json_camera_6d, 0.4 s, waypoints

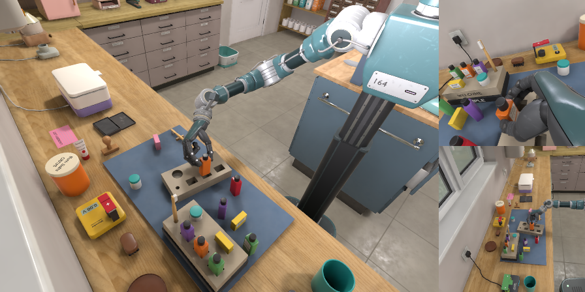R -52 47 780, 40 91 -8, -84 33 -43, 29, tips 15 24 124, 24 67 126, 6 67 125, -10 42 56, -22 42 51. Camera 696, 6 -71 -70
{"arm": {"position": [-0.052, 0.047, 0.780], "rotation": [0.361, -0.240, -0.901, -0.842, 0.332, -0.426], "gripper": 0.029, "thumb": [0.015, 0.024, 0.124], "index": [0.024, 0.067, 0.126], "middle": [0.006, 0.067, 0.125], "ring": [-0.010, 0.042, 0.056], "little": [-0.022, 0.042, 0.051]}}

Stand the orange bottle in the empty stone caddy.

{"arm": {"position": [-0.048, 0.049, 0.783], "rotation": [0.344, -0.240, -0.908, -0.839, 0.356, -0.412], "gripper": 0.014, "thumb": [0.017, 0.038, 0.121], "index": [0.023, 0.058, 0.124], "middle": [0.006, 0.061, 0.123], "ring": [-0.011, 0.042, 0.056], "little": [-0.022, 0.042, 0.051]}}
